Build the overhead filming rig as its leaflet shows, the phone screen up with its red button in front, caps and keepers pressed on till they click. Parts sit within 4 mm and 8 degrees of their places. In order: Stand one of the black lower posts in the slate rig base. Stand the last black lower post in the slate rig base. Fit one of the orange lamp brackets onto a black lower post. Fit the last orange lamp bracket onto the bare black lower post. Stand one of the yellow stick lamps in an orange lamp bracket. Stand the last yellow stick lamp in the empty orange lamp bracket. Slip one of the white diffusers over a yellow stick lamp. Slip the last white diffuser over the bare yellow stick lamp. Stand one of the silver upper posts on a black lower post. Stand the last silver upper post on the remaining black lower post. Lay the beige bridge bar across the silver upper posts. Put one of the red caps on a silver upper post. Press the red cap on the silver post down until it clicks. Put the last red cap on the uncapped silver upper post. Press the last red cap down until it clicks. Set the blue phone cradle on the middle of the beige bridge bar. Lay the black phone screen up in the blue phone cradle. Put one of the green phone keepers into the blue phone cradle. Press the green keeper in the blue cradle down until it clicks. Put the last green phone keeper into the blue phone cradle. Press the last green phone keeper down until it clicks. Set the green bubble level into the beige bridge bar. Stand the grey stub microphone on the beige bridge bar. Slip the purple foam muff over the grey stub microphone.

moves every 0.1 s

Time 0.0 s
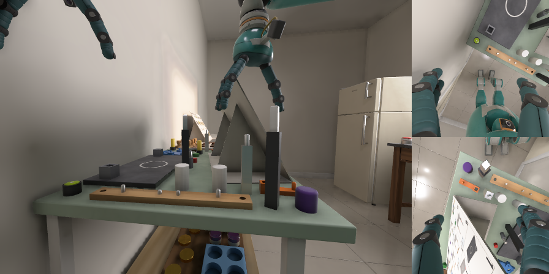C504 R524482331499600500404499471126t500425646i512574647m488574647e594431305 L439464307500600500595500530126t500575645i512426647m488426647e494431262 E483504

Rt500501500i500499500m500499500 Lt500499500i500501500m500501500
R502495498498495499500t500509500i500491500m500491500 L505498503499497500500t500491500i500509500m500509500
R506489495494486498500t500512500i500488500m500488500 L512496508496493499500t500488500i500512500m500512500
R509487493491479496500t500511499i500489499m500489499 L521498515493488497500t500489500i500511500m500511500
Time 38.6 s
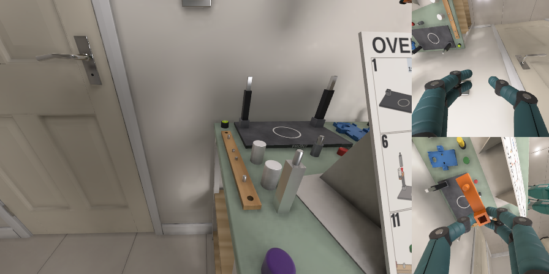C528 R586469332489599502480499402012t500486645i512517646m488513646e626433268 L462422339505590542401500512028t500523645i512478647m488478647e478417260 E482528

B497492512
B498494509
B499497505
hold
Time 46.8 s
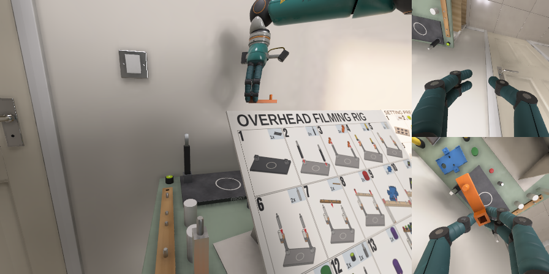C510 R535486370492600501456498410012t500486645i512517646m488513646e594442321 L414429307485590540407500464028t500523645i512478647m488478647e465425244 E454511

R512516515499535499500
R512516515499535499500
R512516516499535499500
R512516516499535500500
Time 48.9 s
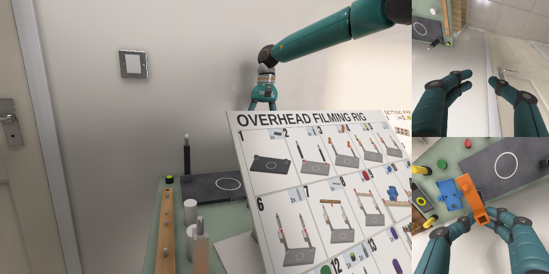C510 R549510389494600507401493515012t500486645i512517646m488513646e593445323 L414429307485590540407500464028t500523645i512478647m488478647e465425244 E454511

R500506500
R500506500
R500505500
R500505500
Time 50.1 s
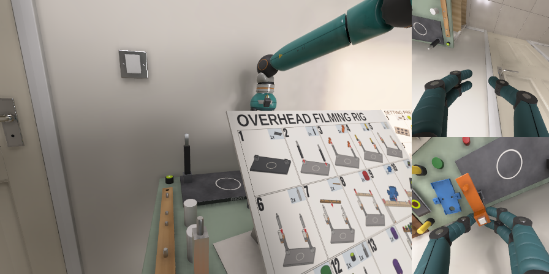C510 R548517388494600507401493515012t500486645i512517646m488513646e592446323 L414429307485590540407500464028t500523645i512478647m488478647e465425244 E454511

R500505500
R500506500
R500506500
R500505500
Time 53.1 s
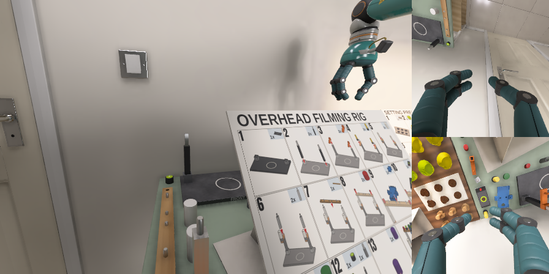C510 R615486370496600503400496504031t500475645i512524647m488524647e616446298 L414429307485590540407500464028t500523645i512478647m488478647e465425244 E454511

R521545470499497499500e521512465
R510552469499497499500e518514466
R503553470499498499500e515514468
R500547474499498500500e510503474
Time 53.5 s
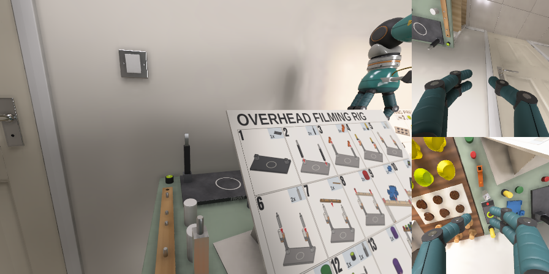C510 R619508358498600501400498501031t500475645i512524647m488524647e624451284 L414429307485590540407500464028t500523645i512478647m488478647e465425244 E454511

R499541478499498500500e502481482
R500539478e495468489
R500544475499498500500e493472493
R500548473e493480498
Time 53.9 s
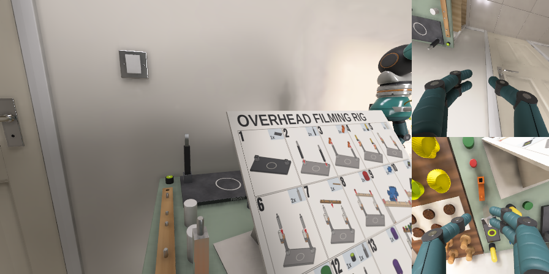C510 R619527348499600500400499498031t500475645i512524647m488524647e623442278 L414430307485590540407500464028t500523645i512478647m488478647e465425244 E454511

R500546475500498500500e492483505
R500541477e490484512
R500535481500499500500e490487515
R500529485e490492517
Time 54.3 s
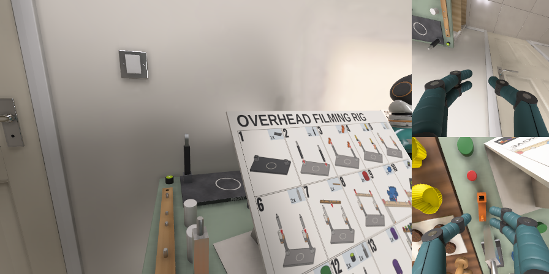C510 R619544339499600500400499496031t500475645i512524647m488524647e619435282 L414430307485590540407500464028t500523645i512478647m488478647e465425244 E454511

R500522491e491496517
R501516495e493498515
R500509498
R500503500
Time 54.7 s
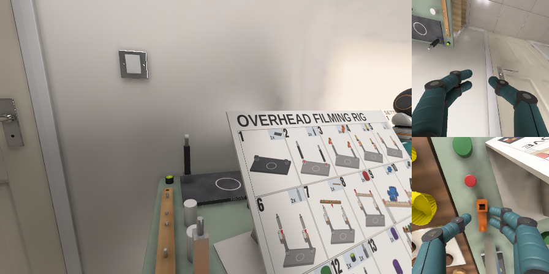C510 R619550337499600500400499496031t500475645i512524647m488524647e616434288 L414429307484590540407500464028t500523645i512478647m488478647e465425244 E454511

hold
hold
R498509502e496502511
R497518503e492505520
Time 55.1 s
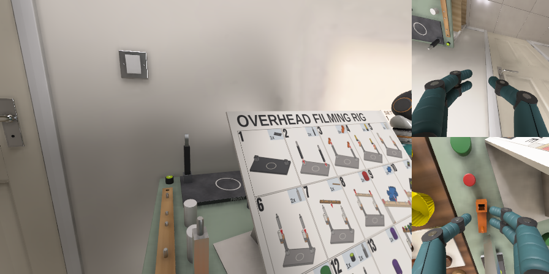C510 R619552337499600500400499496031t500475645i512524647m488524647e616435290 L414430307485590540407500464028t500523645i512478647m488478647e465425245 E454511

R497520502
R499516501
R500509500
hold
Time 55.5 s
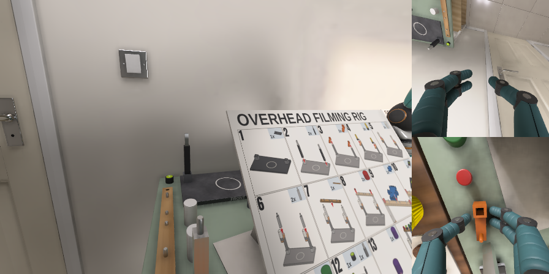C510 R618558338499600500400499496031t500475645i512524647m488524647e614437296 L414429307485590540407500464028t500523645i512478647m488478647e465424244 E454511

hold
hold
R500501499
hold
R500501498
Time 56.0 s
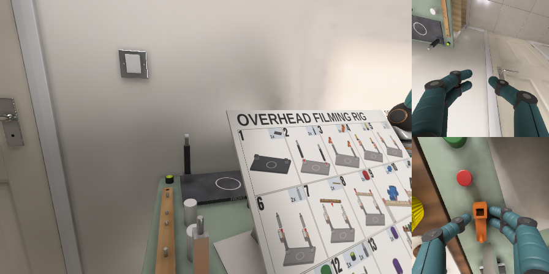C510 R618558338499600500400499496031t500475645i512524647m488524647e614437296 L414429307485590540407500464028t500523645i512478647m488478647e465424244 E454511

Rm500501500
hold
hold
R500501500t500507500i500492500m500492500
Rt500501500i500499500m500499500
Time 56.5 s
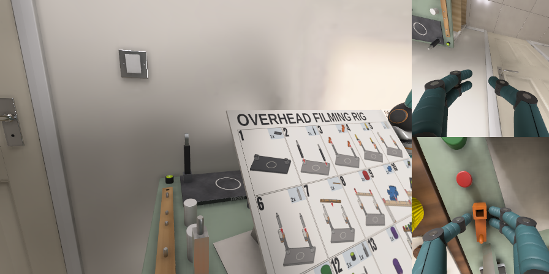C510 R618558337499600500400499496025t500478645i512521647m488521647e614437296 L414429307485590540407500464028t500523645i512478647m488478647e465424245 E454511

Rt500504499i500496499m500496499
Rt500508498i500493498m500493498
Rt500511497i500491498m500491498
Ri500493498
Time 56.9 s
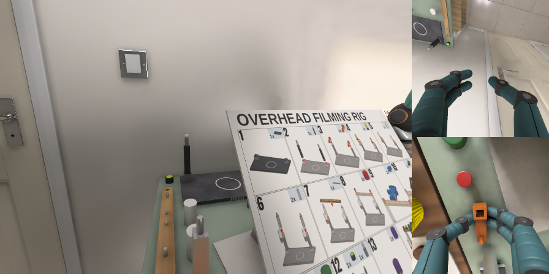C510 R618558337499600500400499496016t500483644i512517646m488517645e614437296 L414429307485590540407500464028t500523645i512478647m488478647e465424244 E454511

Rt500507497i500493498m500494498
hold
R501494500499500500500
R502483500497500500500t500507498m500494499
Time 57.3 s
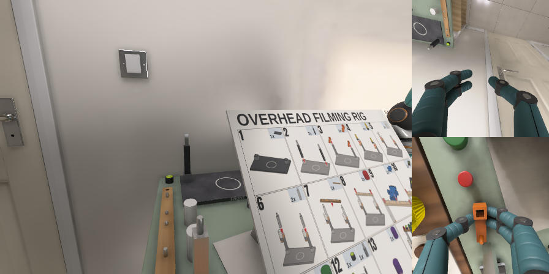C510 R618556337499600499400499496016t500483644i512517646m488516645e614437296 L414429307485590540407500464028t500523645i512478647m488478647e465424244 E454511

R506471500494500500500
R511462501489500500500
R514454505485499500500e500495495
R513447510484498500500t500509497i500493498m500494498e499498501
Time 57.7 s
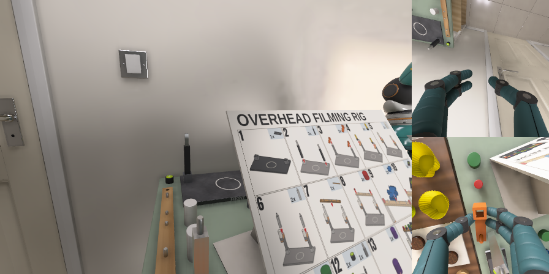C510 R623538338499598482400498495016t500483644i512516646m488516646e614433292 L414429307485590540407500464028t500523645i512478647m488478647e465424244 E454511

R508445518488495501500e497499505
R500448526494491503500e496500507
R488455533501485506500e497501506
R476462538507480508500e499502504
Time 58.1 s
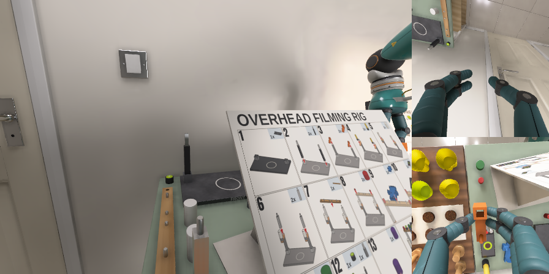C510 R621517349497597477403492478016t500483644i512517646m488516646e613433294 L414429307485590540407500464028t500523645i512478647m488478647e465425244 E454511

R465470539510475509500e500503504
R457477536511470510500e500505506
R451483532511467510500e499506507
R445488526510465510500e497507510
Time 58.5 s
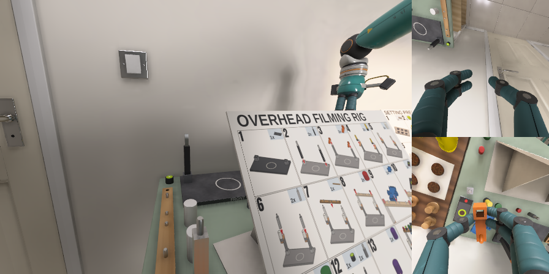C510 R602507364490599491424487436016t500483644i512517646m488516646e612435296 L414430307485590540407500464028t500523645i512478647m488478647e465425244 E454511

R442492521509464509500e496508512
R442494517508463508500
R441495514508462507500
R440496512508463507500
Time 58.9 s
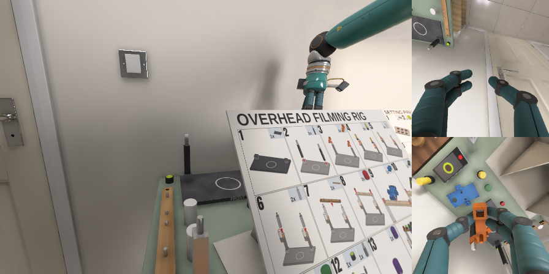C510 R576504371483599496472491404016t500483644i512517646m488516646e610438302 L414429307485590540407500464028t500523645i512478647m488478647e465424244 E454511

R439495510508463506500
R438495508509464504500
R437495505510464502500
R438494503510465501500
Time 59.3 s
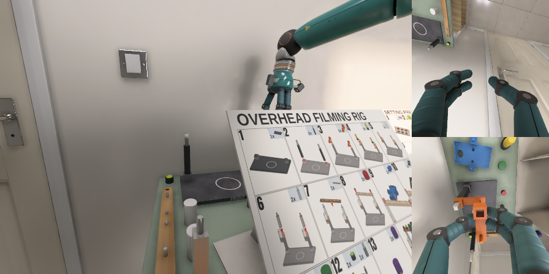C510 R549502374481598499526504404016t500483644i512517646m488516646e604441312 L414429307484590540407500464028t500523645i512478647m488478647e465424244 E454511

R438492502510466499500
R438490500511467496500
R437491498511468494500
R436493496510467492500e459508529
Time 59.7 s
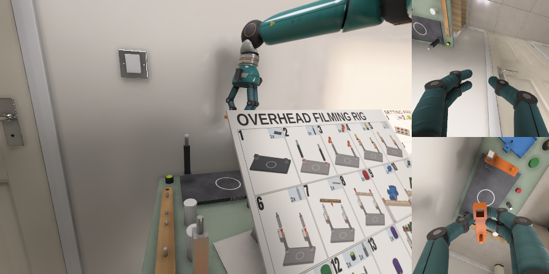C510 R522498374486599506570514430016t500483644i512517646m488516646e592445323 L414429307484590540407500464028t500523645i512478647m488478647e465424244 E454511

R438497495508465491500
R441500495505464490500
R445507495502464491500
R450511495499465493500
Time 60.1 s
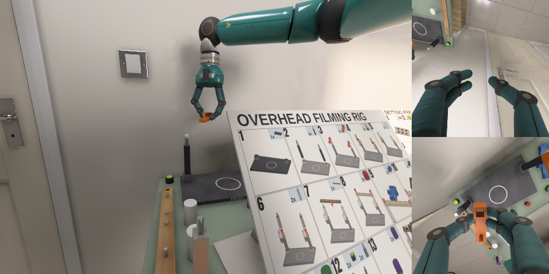C510 R497499371496600508597506477016t500483644i512517646m488516646e570449335 L414429307485590540407500464028t500523645i512478647m488478647e465425244 E454511

R458514496497467494500
R466515497496471496500
R474515498497478497500
R483515498498485498500
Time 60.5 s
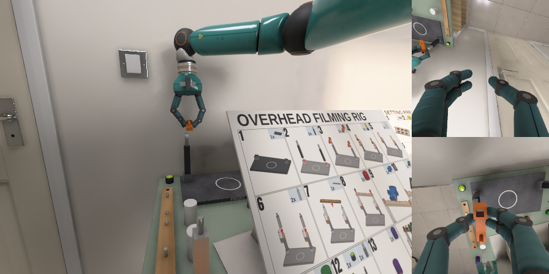C510 R484506370501600502599499515016t500483644i512517646m488516646e553454338 L414429307485590540407500464028t500523645i512478647m488478647e465424244 E454511

R490511499498491500500
R496505500499496500500
hold
hold
hold
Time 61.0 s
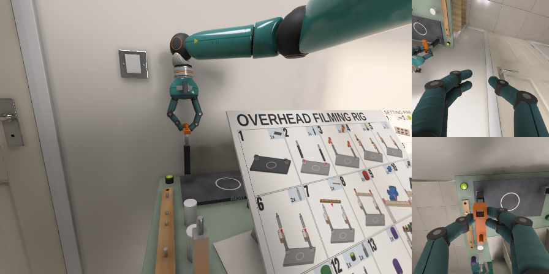C510 R482508370501600501598499521016t500483644i512517646m488516646e549455339 L414429307485590540407500464028t500523645i512478647m488478647e465424244 E454511

R501501499499499501500
R502502499498499501500
R502503499498499500500t500508497i500493498m500493497
R501504500498498500500
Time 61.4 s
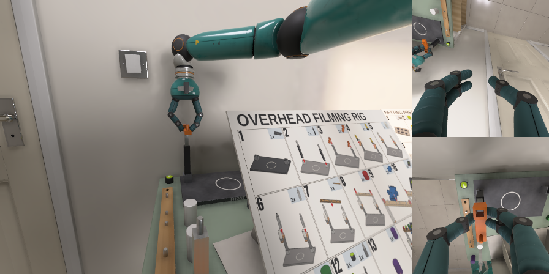C510 R483509369500600499598500522016t500483644i512517646m488516646e550456339 L414429307485590540407500464028t500523645i512478647m488478647e465424244 E454511

R500505500
R500505500
R500506499
R500506500
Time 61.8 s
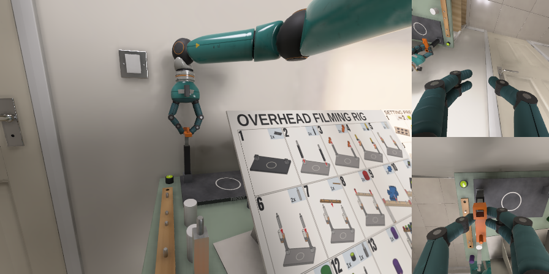C510 R483511369500600498597501523016t500483644i512517646m488516646e550457339 L414429307485590540407500464028t500523645i512478647m488478647e465424244 E454511

R500506500
R500506500
R500505500e500498500
R500505500
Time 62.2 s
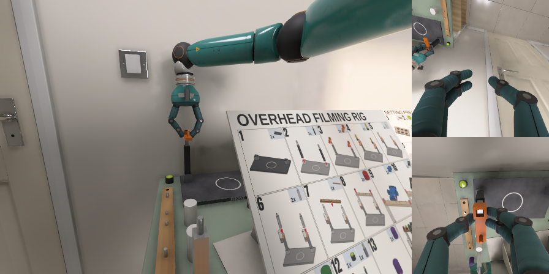C510 R483513369500600498597500523016t500483644i512517646m488516646e550457339 L414429307485590540407500464028t500523645i512478647m488478647e465424244 E454511

R500505500
R501506500
R501506500
R500506500
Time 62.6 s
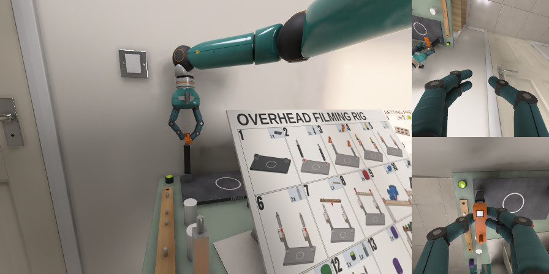C510 R483516369500600498597501523016t500483644i512517646m488516646e550458339 L414429307485590540407500464028t500523645i512478647m488478647e465424244 E454511

R500505500
R500505500
R500505500
R500506500
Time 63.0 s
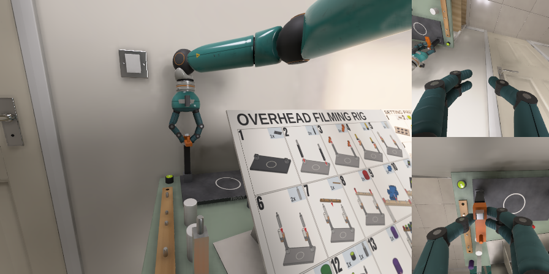C510 R483518370500600498597501523016t500483644i512517646m488516646e550459339 L414429307485590540407500464028t500523645i512478647m488478647e465424244 E454511

R500506500
R500506499
R500506499
R500505500
